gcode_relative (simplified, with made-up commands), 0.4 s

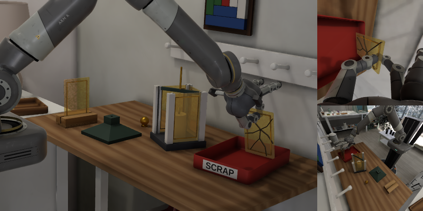R 773 -260 136, 75 12 -65, 64 10 76, 0, tips 0 10 165, 30 124 157, 0 26 182, -30 125 157. Camera -472 -1190 561, 65 72 -25, 75 -66 4

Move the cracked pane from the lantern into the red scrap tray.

G91 G1 X4.4 Y0.9 Z-1.4 A0.0 B0.2 C0.1 S0.0
M100 (middle) 0.0 2.3 1.3
